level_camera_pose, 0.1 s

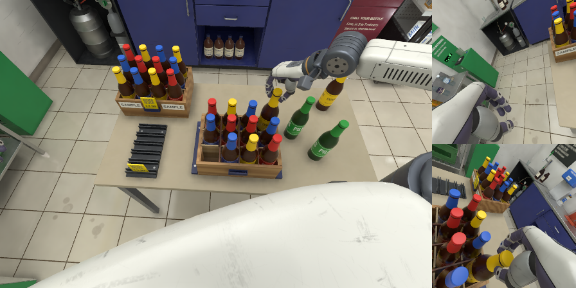R 192 476 445, 0 100 1, -70 0 72, 21, tips 15 29 124, 24 64 125, 7 64 125, -10 42 56, -22 42 51. L -531 433 218, 0 100 0, 51 0 -86, 13, tips 15 -33 125, 24 -61 126, 7 -61 126, -10 -40 66, -21 -39 59. Base. Head -20 61. Camera 746, 0 87 49, 100 0 0
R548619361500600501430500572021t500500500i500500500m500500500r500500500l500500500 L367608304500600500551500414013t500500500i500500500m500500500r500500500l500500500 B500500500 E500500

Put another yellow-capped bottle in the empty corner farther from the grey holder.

R548628361500600501430499572006t504526490i497485495m499487495l501499501 Lt500499500i500501500
